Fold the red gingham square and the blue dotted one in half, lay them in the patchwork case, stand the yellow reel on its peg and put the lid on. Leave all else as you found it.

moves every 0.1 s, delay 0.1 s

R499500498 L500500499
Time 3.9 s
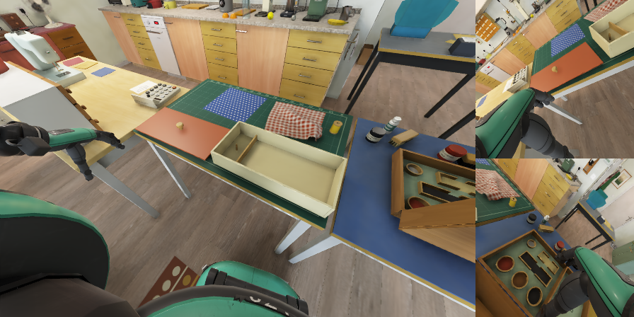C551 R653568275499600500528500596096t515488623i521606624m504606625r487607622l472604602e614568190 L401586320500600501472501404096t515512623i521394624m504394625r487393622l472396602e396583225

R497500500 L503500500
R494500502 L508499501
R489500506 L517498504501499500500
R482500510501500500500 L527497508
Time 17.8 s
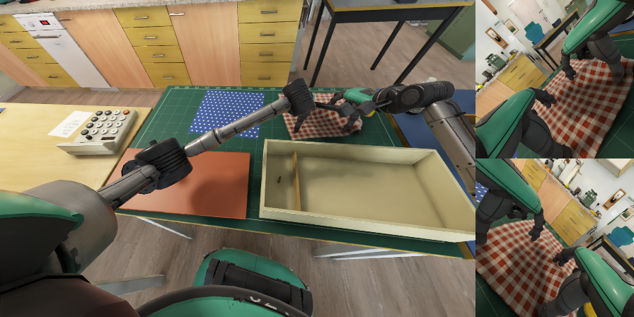C556 R580598355495598519474480595084t515498625i524596625m506597625r490540567l479539560e601574239 L549599355509598518459520411084t515503624i524403625m506404625r490460566l479461560e454573295

hold
R499501499 L500501499
R499503499 L500503499
R499505499 L500505498
R500506499 L499507498
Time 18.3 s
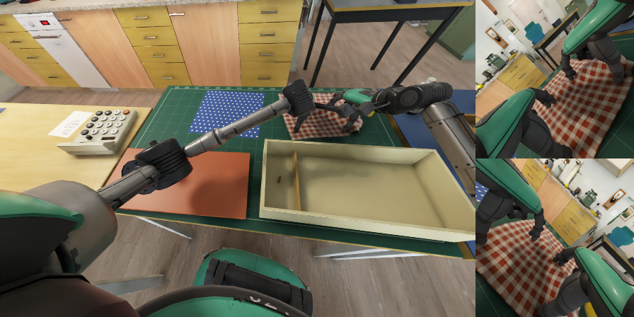C556 R580599355495598519474480595084t515497625i524596625m506597625r490540567l479539560e601574239 L549599356509598518459520411084t515503624i524403625m506404625r490460566l479461560e455573295

R500507499 L499507499
hold
Lt501502500
Rt501499500
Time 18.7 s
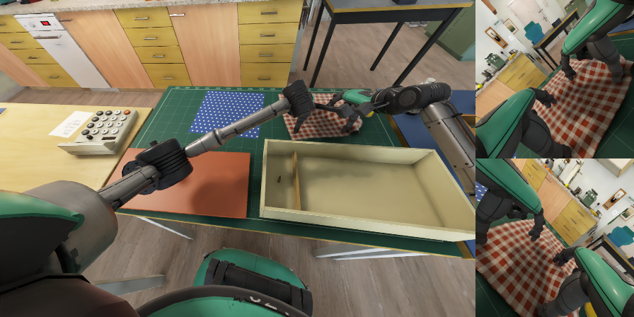C556 R580599355495598519474481595084t514498625i524596625m506597625r490540567l479539560e601574240 L549599356509598517459519411083t514501624i524403625m506404625r490460566l479461560e455573295

Lt501502500
R498506496 L497507499t502503500
R494505492 L493506498
R491505489t502498499 L489505498
R489504487t505496499 L487505497t499505499
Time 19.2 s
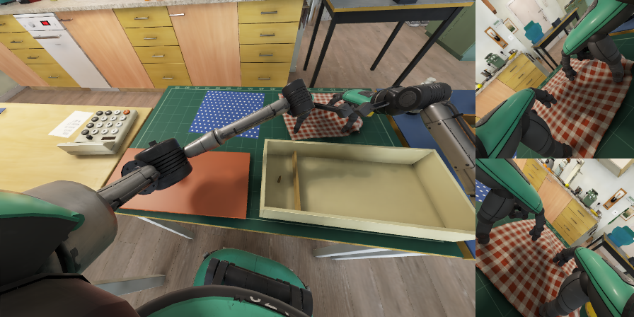C556 R579599354495598519474481595081t511500625i524596625m506597625r490540567l479539560e601574239 L548599355509598517459519411081t517500625i524403625m506404625r490460566l479461560e454573295

R488504486t508494499 L486505497t496507499
R488503486t509493500 L486504497t494509498
R490503489t509493500 L488504498t492510498
R494504494t508494500 Lt492510498
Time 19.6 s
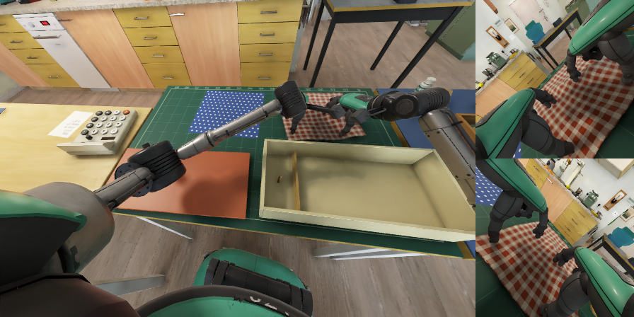C556 R575599349495598519474480595082t512499624i524596625m506597625r490540567l479539560e602576235 L543599354509598517459519411081t520499625i524403625m506404625r490460566l479461560e449575294

Lt493508498
Rt507496499 Lt493506498
hold
R498502498 L498502499
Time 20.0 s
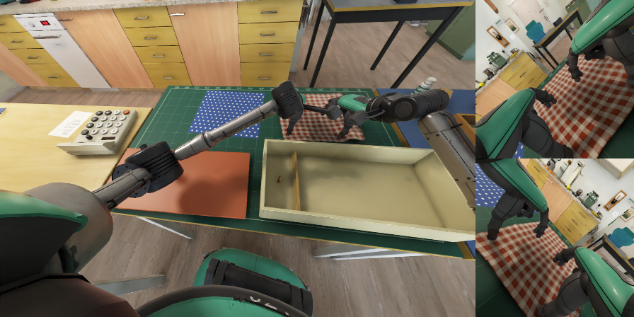C556 R574599348495598519474480595084t514497624i524596625m506597625r490540567l479539560e602576235 L542599354509598517459519411086t516505624i524403625m506404625r490460566l479461560e448575294

R499499499 L497499500500499500500t495503499
R502496502500503500500t505497500 L498496502500498501500
R507492506499505500500t501500501 L499492505499496501500t500499500
R512492511497507500500t496503501 L499492510497493501500t504496501
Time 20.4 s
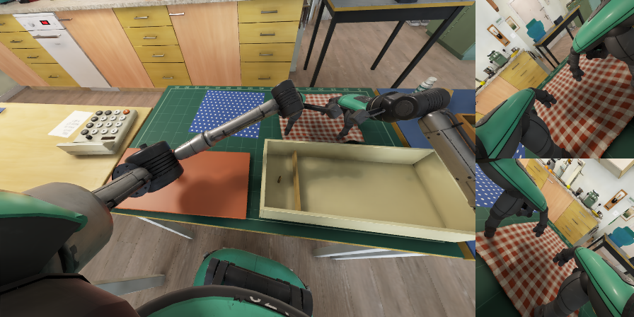C556 R574598348495598518475481595088t521494623i524596625m506597625r490540567l479539560e602576235 L542598354508598517460519410089t511508623i524403625m506404625r490460566l479461560e449574294

R517495516494510500500t494504501 L498495515495490501500t504496501
R521499521493512499500 L498499518494487502500t503497501
R524501523493513499500 L498500520493486502500
R524503522493513499500 L498503519493487502500
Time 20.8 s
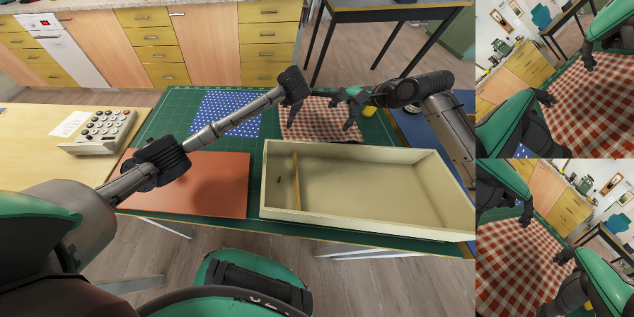C556 R581596355498599511488488599085t516497625i524596625m506597625r490540567l479539560e600572243 L541596361504599511473512404085t514504624i524403625m506404625r490460566l479461560e455571296

R521505519494512499500 L498505517494488502500
R515508515496509499500 L498508512496491502500
R510510509497506499500 L498510507498494501500
R505510504 L499510503499496501500
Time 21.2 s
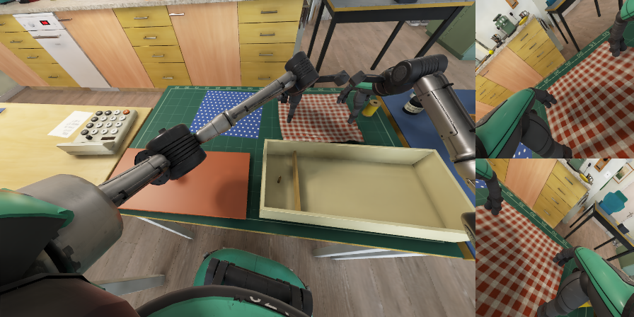C556 R590598363499600502505498600084t515497625i524596625m506597625r490540567l479539560e595567253 L540598368500600502489502401084t515503624i524403625m506404625r490460566l479461560e464566297

R502508500500502500500 L499508500
R500505498 L499505499
hold
Rt500502500i500498500m500498500r500500499
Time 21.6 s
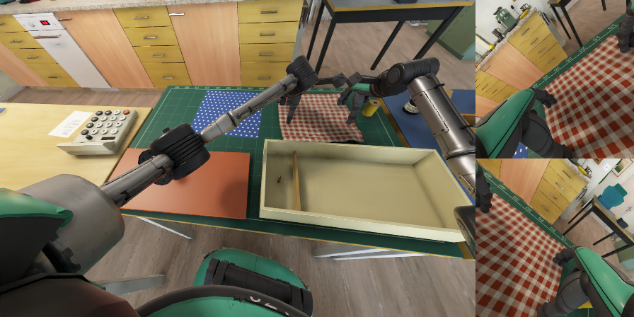C556 R592601365499600501508499600084t515497625i524596625m506597625r490540567l479539560e594567255 L540601369499600501493501400084t515503624i524403625m506404625r490460566l479461560e466566297

Rt500507501i500496501m500495500r500500497l500500498 Lm501500500
Rt501513501i500494501m500492500
R498502498t501510501m500494500r500500497l501500497 L498501498
R496500498t501506500i500498500m500498500r500500497 L496500498
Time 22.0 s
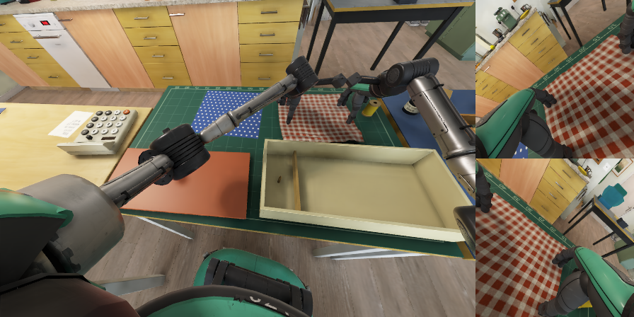C556 R592601365499600501508499600075t515502625i524591626m506591625r490540564l479539558e594567255 L540601369499600502493502400084t515503624i524403625m506403625r490460566l479461560e466566297

R496500498t501503500r500500497l501501497 L495499498
R497500498t501500500r500500497
Ri500500499r500501498l500501499
Rr500501500 Lm499501500
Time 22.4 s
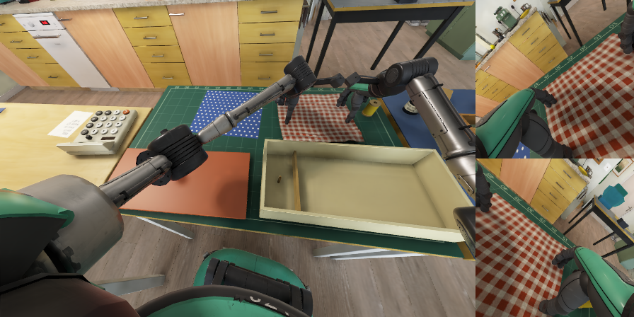C556 R591601364500600501508499600071t514504625i524590626m506591625r490540560l479540555e594567254 L539601369499600501493501400085t515503624i524403625m507403625r490460566l479461560e465566297

Rt501498499i500501499r500501501l500500501 Lm499500500
Rt501492499i500506500m500506500r500500504l500500503
Rt501491499i500506500l500500503
Rt500495500r499500503
Rr500500502l500500502
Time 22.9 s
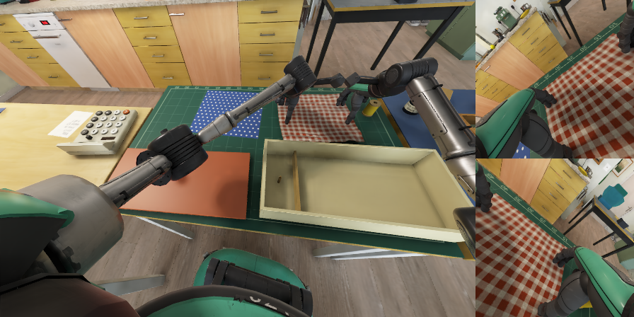C556 R591601364499600501508499600082t515498624i524595625m506595625r490541563l479540557e594567254 L539601369499600501493501400084t515503624i524403625m506404625r490460566l479461560e465566297

Rt500501500r500500502
R499502498l500499501 L499503498
R499500498 L499500498
hold
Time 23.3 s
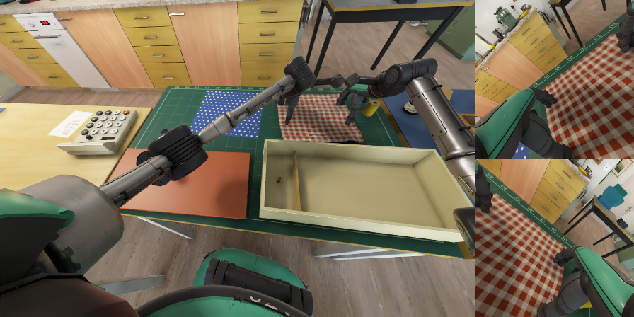C556 R590601364499600501508499600085t515497624i524596625m506597625r490541566l478539559e594567254 L539601369499600502493501400084t515503624i524403625m506403625r490460566l479461560e465567297

hold
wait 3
R500502498 L499502499
R500504498 L499504499
R500506498 L499506499
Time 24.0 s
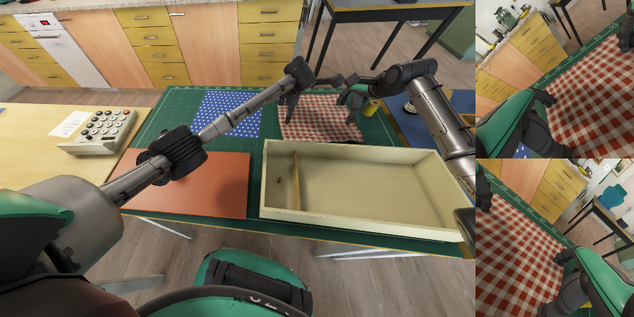C556 R590601364499600501508499600084t515497624i524596625m506597625r490541566l478539559e594567254 L539601369499600501493501400084t515503624i524403625m506403625r490460566l479461560e465567297

R500507499 L499507499
R500508499 L499508499
Lm501500501
Lt500499500
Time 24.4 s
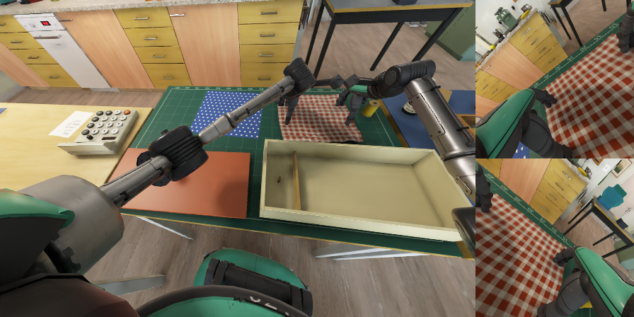C556 R591601365500600502508498600085t515496624i524596625m506596625r490541566l478539559e594567255 L539602369500600502493502400085t515503624i524403625m506403625r490460566l479461560e465567297

Rt500501501m501500501
Rt500504501i500498500m501497501 Lt500497500i500502500m501503501
R500508498t500506500i500495500m500495500 Lt500494500i500505500m500505500
Rt500504500i500495500
Rt500505500i500495500 Lt500492501i500505500
Rt500507500i500495500m500494500 L499507499t500497501i500505500m501501501
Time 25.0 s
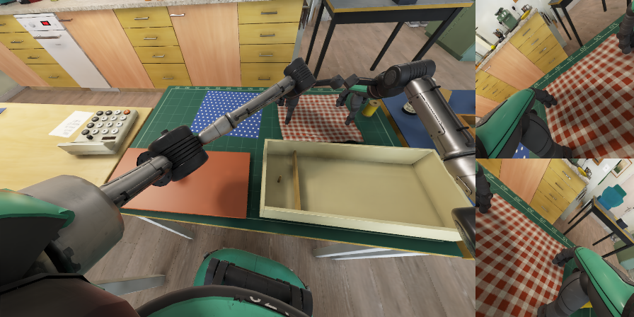C556 R591601365500600502508498600082t515497624i524591625m506595625r490541566l478539559e593567255 L539602369499600502493502400082t515503624i524408625m506403625r490460566l479461560e465567297

R500508498i500495500 Li500505500
R500509498t500503501i500495500m500499501 L499508499i500505500
Ri500495500 L499508499t500498500i500505500
Ri500495500 Lt500499500i500505500m501501500
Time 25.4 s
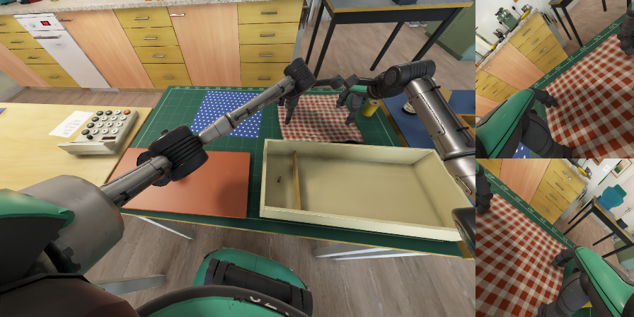C556 R591601365500600502508498600077t514497624i524585625m506594625r490541566l478539559e594568255 L539601369500600502493502400080t515503624i524413625m506403625r490460566l479461560e465567297

Ri500495500 Li500505500
Rt501501500i500495500 Li500505500
Ri500495500
Ri500495500 Li500505500
Ri500495500
R500509498
Ri500495500 L499509498i500505500
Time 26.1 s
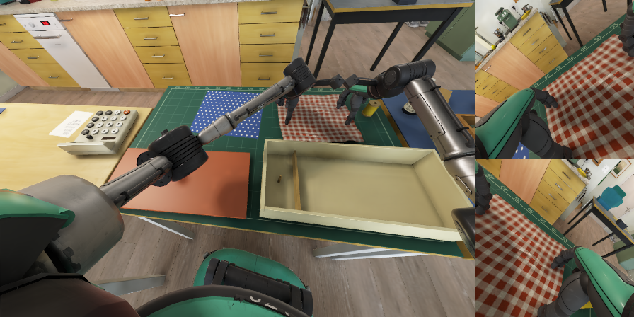C556 R591601365500600502508498600075t514496624i523579626m506593625r490541566l478539559e594568255 L539601369500600502493502400079t515504624i524415625m506404625r490460566l479461560e465567297

Lt500493501i500502500m500503500
Rt501506501i500498500m500498500 Lt501483501i499507500m500508500r500499498l500500498
Rt501517502i500493499m500493500r500500498l501500499 L499508499t501473501i499512500m500513500r500500497
Rt501527501i499488498m500488499r500500497l501500497 L499508499t501469500i499515499m500514500r500500497l501500497
Rt502532500i499486498m500487499r500500497 Lt502470498i499514498m500511499r500500497
Rt502531498i499491498m500489499r500500497l501500497 Lt502472496i500511498m500509499r500500497l501499497
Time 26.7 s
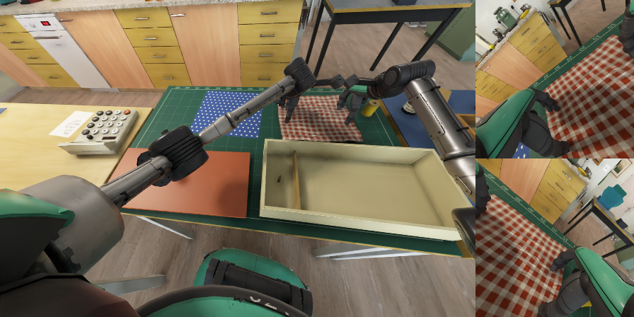C556 R591601365499600501508499600061t514501625i523570624m506585625r490540564l479539557e594568255 L540601369500600501493501400055t514492625i523427625m506417625r490460563l479461557e465567298

Rt502529497i500493499m500492499r500500497 Lt503474495i500509499m500509499r500500497
Rt502527496i500493499m500493499r500500497l500500498 Lt503476494i500511498m500511498r500500497l500500498
R500503501500500500500t502528495i500491499m500491499r500500497l500500498 L500503501500500500500t502480495i499511498m500510498r500499497l500500498
Rt502528494i499491498m500491498l500501498 Lt501487497i499510499m500510499l500500498
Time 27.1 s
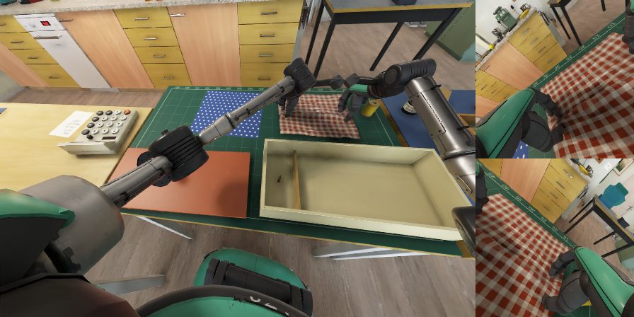C556 R591601364499600500508500600036t515516624i523559623m506574623r490540560l479539554e593567255 L539602369500600501493501400016t517464620i523439623m506428623r490460559l479460554e465567297

Rt502520494i499490498m500490498r500501497l500501498 Lt500493498i499508499m500508499r500499498l500499498
Rt501510497i499491499m500491499l500501498 Lt500493498i500507499m500507499r500499498
Rt501508498i499491498m500493499 Lt501491497i499508498m500506499l500499499
Rt501508498i499490498m500494500r499501499l500501499 Lt501490497i499509498m500505499r499499499l500499499
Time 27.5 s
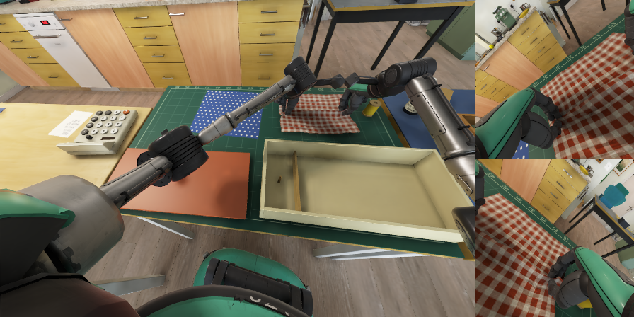C556 R590601364499600500508500600003t516539620i522552623m506562622r491541557l479540552e593567255 L539602368500600501493501400001t517458620i523445623m506439622r490458557l478459552e465567297

Rt501511497i498488497m500494499 Lt501490497i499510498m500505500r499499499
Rt501512496i498487496m500495499r499501499l500501499 Lt501488496i499512497m500504500
Rt502514495i497486495m500495499r500502499 Lt501487495i498513496m500504499
Rt502515494i496486495m500495499 Lt501485494i497514495m500504499r500499500
